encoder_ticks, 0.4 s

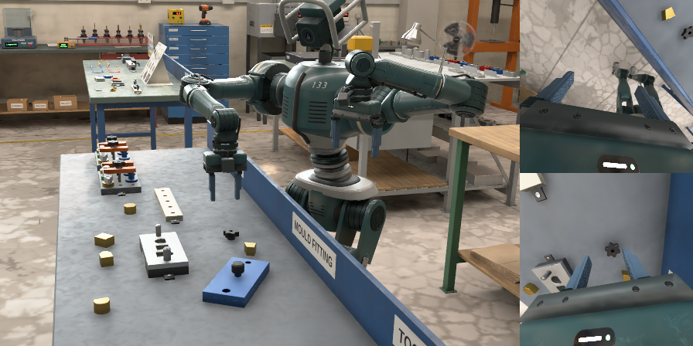R joints 94 4 -99 75 -84 83 10, 482 40 117, 0 0 -100, -86 51 0, 57. L joints 147 77 -123 117 -69 105 -140, 339 359 285, 0 0 -100, 0 -100 0, 110. Torso joints 445. Base. Camera 1629 1293 666, -69 -67 -27, -70 71 2
3118,2099,926,2900,1093,2992,2163,57,3725,2924,650,3382,1266,3247,451,110,445,0,0,2048

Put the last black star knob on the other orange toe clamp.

3066,2024,906,2814,1063,2953,2094,57,3725,2925,650,3383,1266,3247,451,110,445,0,0,2048
